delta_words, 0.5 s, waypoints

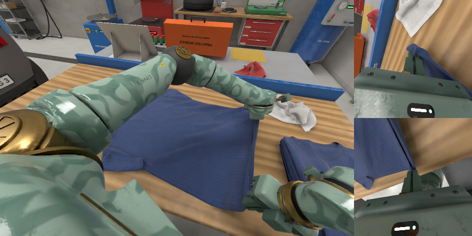R 184 410 94, -23 95 22, 76 31 -56, 3. L 350 420 474, 42 67 61, -4 69 -73, 4. Base. Head 43 46. Camera 1336, 0 72 70, 100 0 0

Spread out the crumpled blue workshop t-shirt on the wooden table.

R right 36 down 59 near 19 tipnear 2 ccw 5 tipleft 5 close 3 L right 34 down 49 near 15 tipnear 4 ccw 1 tipleft 2 close 2 B500500500 E499500
